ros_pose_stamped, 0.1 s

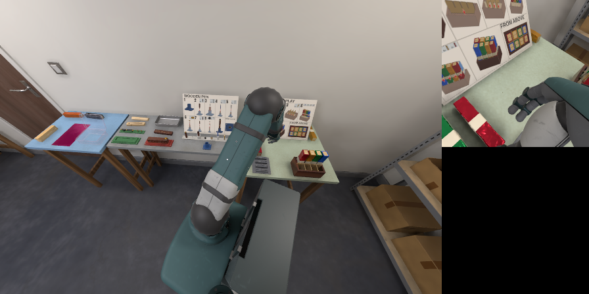R -5 -595 157, 47 -11 -88, -75 -58 -32, 48, tips 15 16 125, 24 78 125, 6 78 125. Base. Head -64 50. Camera -26 105 855, 28 -58 -77, -90 -44 0
pose: {position: {x: -0.0049, y: -0.5949, z: 0.1574}, orientation: {x: -0.857, y: 0.452, z: -0.241, w: 0.060}}
gripper: {position: 0.0476}
thumb: {thumb_x: 0.0151, thumb_y: 0.0158, thumb_z: 0.1246}
index: {index_x: 0.0244, index_y: 0.0783, index_z: 0.1252}
middle: {middle_x: 0.0059, middle_y: 0.0784, middle_z: 0.1255}
base: {forward: 0.0000, left: 0.0000, turn_left: 0.000}
head: {pan: -1.117, tilt: 0.874}

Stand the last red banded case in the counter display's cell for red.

pose: {position: {x: -0.0053, y: -0.5952, z: 0.1568}, orientation: {x: -0.857, y: 0.453, z: -0.240, w: 0.060}}
gripper: {position: 0.0479}
thumb: {thumb_x: 0.0152, thumb_y: 0.0153, thumb_z: 0.1245}
base: {forward: 0.0500, left: -0.0024, turn_left: -0.103}
